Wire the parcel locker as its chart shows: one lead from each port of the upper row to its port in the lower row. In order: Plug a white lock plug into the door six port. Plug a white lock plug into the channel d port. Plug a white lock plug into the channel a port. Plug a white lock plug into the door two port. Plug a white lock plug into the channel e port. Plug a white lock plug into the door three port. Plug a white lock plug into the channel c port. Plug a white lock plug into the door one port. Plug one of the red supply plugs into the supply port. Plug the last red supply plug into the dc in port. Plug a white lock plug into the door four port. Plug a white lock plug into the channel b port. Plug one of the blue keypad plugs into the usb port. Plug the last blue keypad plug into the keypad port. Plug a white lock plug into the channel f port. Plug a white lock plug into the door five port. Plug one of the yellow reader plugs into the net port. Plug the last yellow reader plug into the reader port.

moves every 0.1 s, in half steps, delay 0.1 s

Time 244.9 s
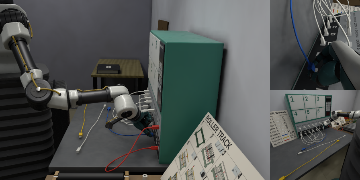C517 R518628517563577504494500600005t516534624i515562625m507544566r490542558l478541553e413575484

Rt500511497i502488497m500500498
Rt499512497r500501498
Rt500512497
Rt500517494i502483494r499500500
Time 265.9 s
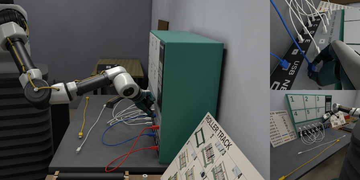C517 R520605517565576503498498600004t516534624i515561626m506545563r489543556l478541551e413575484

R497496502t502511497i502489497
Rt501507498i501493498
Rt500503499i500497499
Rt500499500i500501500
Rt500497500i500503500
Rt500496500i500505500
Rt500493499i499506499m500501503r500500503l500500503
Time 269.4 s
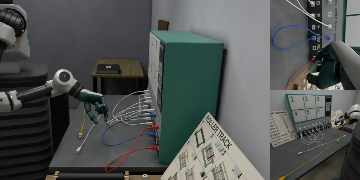C517 R466607502540576448580499559015t515526624i515568625m507544574r490540566l479539559e359581477

B500500519
B500500537
B500500551
B500500556
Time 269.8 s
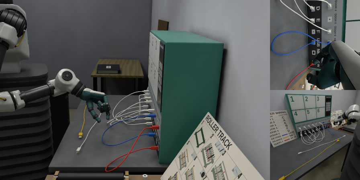C517 R471607510543576451576499565015t515526624i515568625m507544574r490540566l479539559e368581477

B500500553
B500500539
B500500520
hold
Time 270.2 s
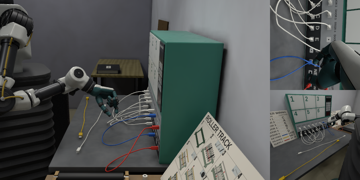C517 R478607526549576457566499575015t515526624i515568625m507544574r490540566l479539559e378581480

hold
hold
hold
hold
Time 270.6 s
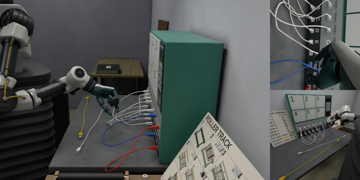C517 R477607527550576458566499575015t515526624i515568625m507544574r490540566l479539559e378581480

R485490493500514500500t499502500i500499500
R468480481500530500500t500506499i501494499m500500498r500500499l500500499
R457476476498538501500t500502500i500498500m499500500r500500501l500500501
R456478475498538501500t501507499i501493499m500500499r500500499l500500499
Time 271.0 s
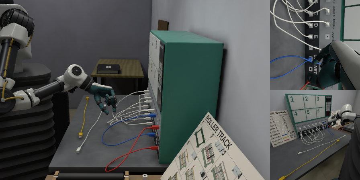C517 R472604523542576450578499563010t515530624i516564625m506544573r490540565l479539559e373584485

R459484475498538501500t500501500i500499500m500500501r500500501l500500501
R460492474498538501500t501507498i501493498m500500499r500500498l500500499
R461504476498538501500t499497501i499503501m500500501r500500501l500500501
R461516476497538499500t499496501i499503501
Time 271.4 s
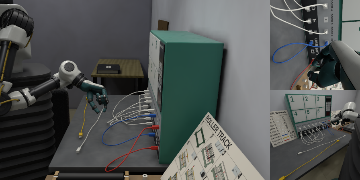C517 R463603516526576441592499540004t516534623i516560624m506544573r490540565l478539559e365589495

R459528475497536499500
R457540473498536501500
R459552472498538501500
R460562474498538501500
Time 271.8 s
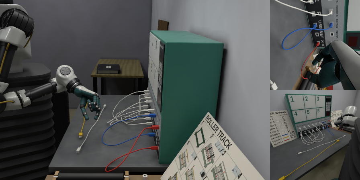C517 R453611510509576435599500514010t515529625i515564625m506544574r490540566l478539560e357590502

R460568474498536501500
R463574475500534500500
R474572484500524500500
R487562492500512500500
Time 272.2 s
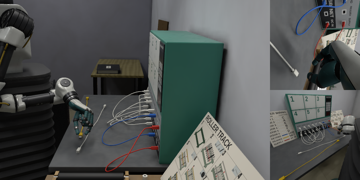C517 R445626505494576435600500491010t515529625i515564625m506544574r490540566l478539560e353589504

R494536499
R499514503
hold
hold
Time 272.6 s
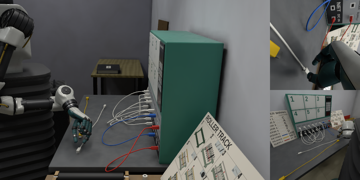C517 R444632504493576435599500489010t515529625i515564625m506544574r490540566l478539560e352589504

hold
hold
R502496503
hold
hold
R502498503
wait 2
R498510487
R496524473498498501500
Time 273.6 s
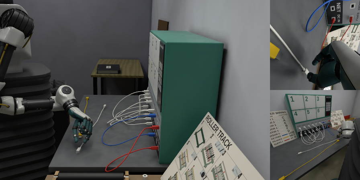C517 R445632504493576435599500489010t515529625i515564625m506544574r490540566l478539560e353589503

R495532475
R496530488500498500500
R500516500
hold
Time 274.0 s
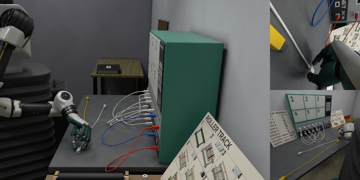C517 R444638500494575435600500491010t515529624i515564625m506544574r490540566l478539560e353587499

hold
R501500502t501500500
Rt501506500i501495500
hold
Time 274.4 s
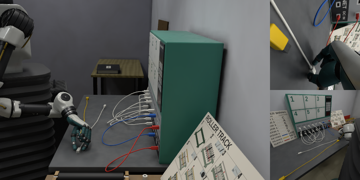C517 R444638500494575435600500491010t514529625i515564625m506544574r490540566l478539560e353587499

Rt501506500i501495500
Rt501505500i501494500
Rt501505500i501493500
Rt500505500i501492500
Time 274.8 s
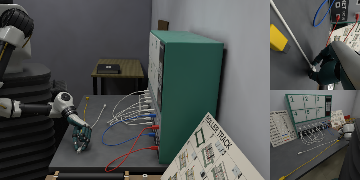C517 R445638500494575435600499491002t515535625i515561627m506544574r490540566l478539560e353587499

Rt500504499i501494498l501500499
Rt501508497i502490496m500500498r500500498l501500498
Rt502513495i503486494m500500497r500500497l501500497
Rm500500497
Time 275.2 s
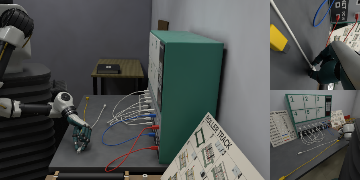C517 R445638500494575435600499491000t515536625i516560626m506544573r490540564l479539558e353587499

Ri502485495m500500497r500500497l501500497
Ri502485495m500500497r500500497
Rm500500497l501501498
Rm500500497r500500497l500500498
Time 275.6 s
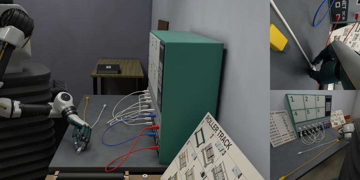C517 R444638500494575435600499491000t515537624i515560626m507544568r490540561l479540555e353587499

hold
R498496501t501514495i503483494m500500497r500501497l500500498
R501466504t502518493i504479492m500500497l500501498
R507432507499496503500t502516494i503481493m500500497r500501498
R525412519499490503500t501511497i501487496m500500497r500501498l500501499
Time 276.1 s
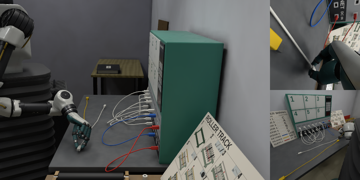C517 R445631500494576435600500492000t515537624i517559626m507544565r490541558l479540552e353587498

R543408531499484506500t501509498i501489497m500501498l500501499
R556412542500480507500r500501499
R562418545500476507500r499502499l500501499
R566422547499474506500
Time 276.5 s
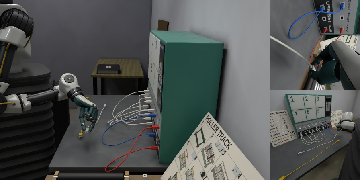C517 R456614507500576435600504506002t515536625i516559626m507545563r490542556l478541551e364591500

R566426547497472507500
R563436546497468507500
R561446546499464506500t502512496i501489496
R553458541499462506500t502513495i501487495
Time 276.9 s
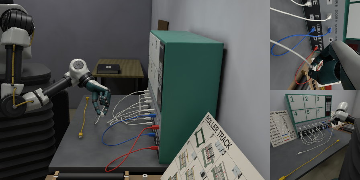C517 R470601517512575435596509528001t515536625i516559626m507545563r489543556l478542551e380594505

R547468536499462506500t502515495i502485495
R542478532498462504500t502517494i503483494
R540482530498462504500t503518494i504481493
R537486528498462504500t503520493i504480492
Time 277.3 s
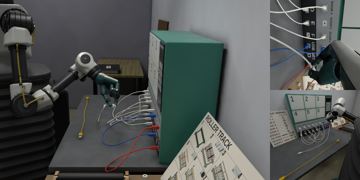C517 R479596523526575439584513553001t515536624i517559626m507545563r489543556l478542551e390593502

R535490527498462501500
R531494524498462501500i501479491
R529498524499462503500t504519493
R530500523499462503500
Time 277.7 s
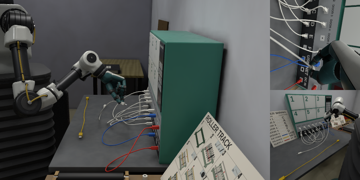C517 R487595528541574447566516573000t513537624i523558626m507545563r489543556l478542551e397587493

R529502521498462501500
R529502521498462501500t508519493i496480491
R528504522498460501500
R529504521498460501500
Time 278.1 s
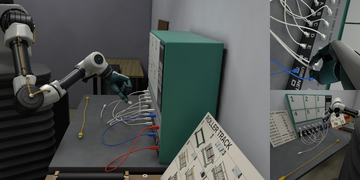C517 R494596533553574459543518588000t514537624i519558626m507545563r489543556l478542551e403579482

R531508520497462502500t509520493i501480492
R531510520498462501500
R532512522498462501500
R534518521497460499500t503520492i497478490
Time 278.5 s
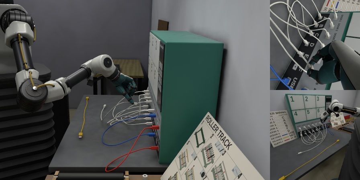C517 R501598537562574473517520596000t518537625i524558627m507545563r489543556l478542551e409573478

R535530519497462499500
R533558513497474499500
R530584508500486500500t505520492i500479491
R525598497500494500500t504520492i500480492
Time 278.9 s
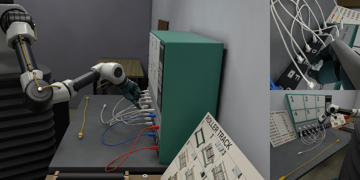C517 R508610540566574485498522598001t519536625i519558626m507545563r489543556l478542551e411578486

R521594485
R517578471t498520492i503479491
R515558463
R508530473
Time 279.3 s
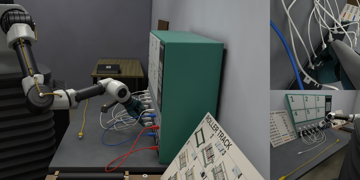C517 R512627535566574485497522598000t518537625i520559626m507545563r489543556l478542551e410582490

Rt498514495i499484494
Rt501509497i496490496
R498496501
hold
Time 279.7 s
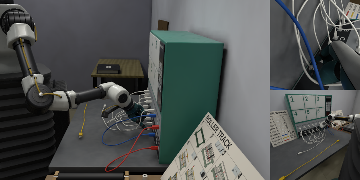C517 R513628533566573485498522598001t513536624i517559626m507545563r489543556l478542551e410581490

hold
hold
R497498502502506489500
R497500502502514479500
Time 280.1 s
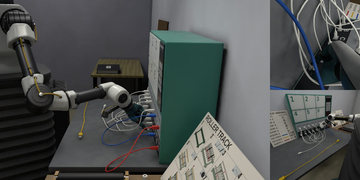C517 R513628533568572484500521598001t514536624i516559626m507545563r489543556l478542551e408582489

R493500505503516473500t502511497i501488496
R493498505503514473500
R495498503500510483500t503513496i502486495
R498498501500504493500t502511497i502488496
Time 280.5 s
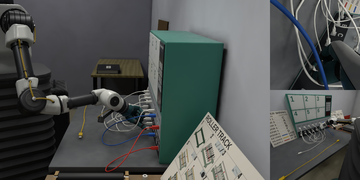C517 R512628533577560479513519597001t514536624i516559626m507545563r489543556l478542551e400586492

Rt502510497i502489497
hold
hold
hold
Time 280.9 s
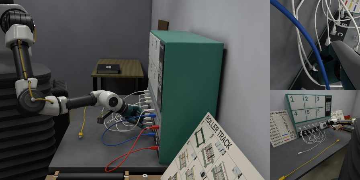C517 R512628533577560478513519597001t514536625i516559626m507545563r489543556l478542551e400586492

R497496502
hold
hold
R498498501
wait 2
R501498502501504494500i501490497
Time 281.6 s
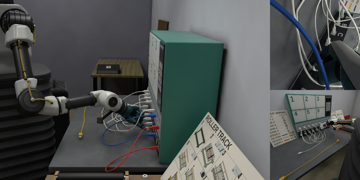C517 R512628533577560478513519597001t514536625i516559626m507545563r489543556l478542551e400586492

R501498502500506490500t502509498m500500501r500500501l501500501
R499500503501508487500t502508498i501491497m500499501
R499498503501508487500m500499502r500499502l501499502
R501498502501508487500
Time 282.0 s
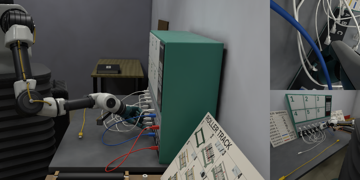C517 R513628533580554475519517597001t514535625i516559626m507544564r490543557l478541552e397588495

R501498502500506486500m500500502
R501500502498506487500r500500501l500500501
R502500503499508488500i501492498
R502498503501508487500
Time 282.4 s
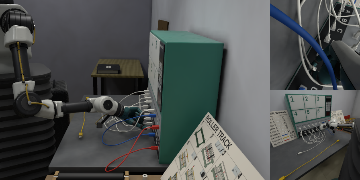C517 R513628533583547470526515596001t514535625i516559626m507544566r490542559l478541553e394590498

R501500504499508488500
R502500503499504491500m500500501
R507498503
R511496502
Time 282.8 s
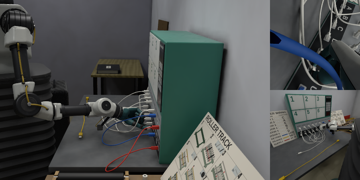C517 R514629533585542468530513595001t514536625i516559626m507544567r490542559l478541553e393592501

R513496501
R511496502
R510496500i501490497
R506496501498500501500t500510497i502489496m500500499
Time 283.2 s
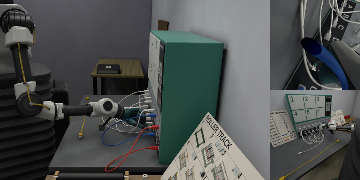C517 R516628533585542468530513595001t516535625i516559626m507544567r490542559l478541553e395592502

Rt500511497i502488496m500500498r500500499l501500499
Rt499513496i502487496m500500497r500501498l500501498
Rt499514495i502486495
Rr500501498
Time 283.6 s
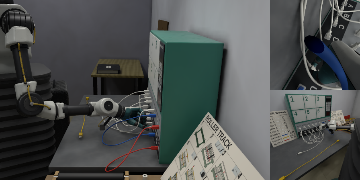C517 R516628533585542467530514594001t517536625i516559626m507545564r490543557l478542552e395592502

R494498502m500501499
R487498502
Rt500513496i502488496
Rt500509498i501491498
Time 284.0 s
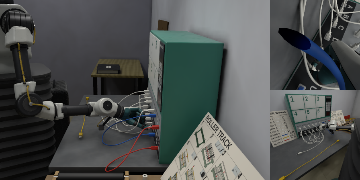C517 R515628533585542467530514595001t515535625i516558626m507545563r490543556l478542551e394592501

Rt501508498i501492498m500499501r500499501l501499501
Rm500499502r500499502
R498496501501498502500m500499503l501499502
R497496499501494512500r500499502
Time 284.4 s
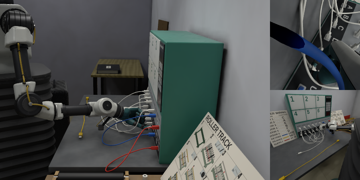C517 R515628533585542468529514595001t515535625i516559627m507544565r490542558l478541552e394592501

R496494498501488523500
R494492499502482530500t501509498i502491497
R493494500501480533500t501510497i502490496
R493494500499482534500t501512496i502489496m500500499r500501499l500500499
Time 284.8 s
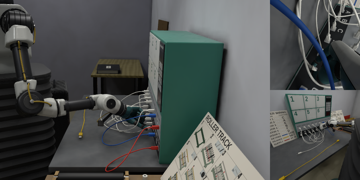C517 R514629533578558477516517597001t515535625i516558626m507544566r490541559l479541553e400587493

R496494501498482536500t501513496i501488496m500500498r500501498l500501499
R496492501497482534500t502514496i502486496m500500497l500501498
R496494501496484532500t502515495m500501498r500501498
R496494501497490524500i503485495
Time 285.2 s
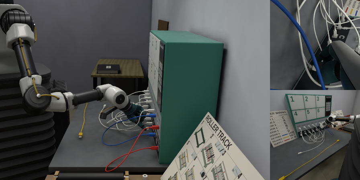C517 R512629533565575484499521598001t514536625i516558626m507545564r490543557l478542552e409581489

Rm500500499
Rt501513496i501487495
Rt501509498i500490497
R501496502t501508498i501492497m500500501r500499501l501500501
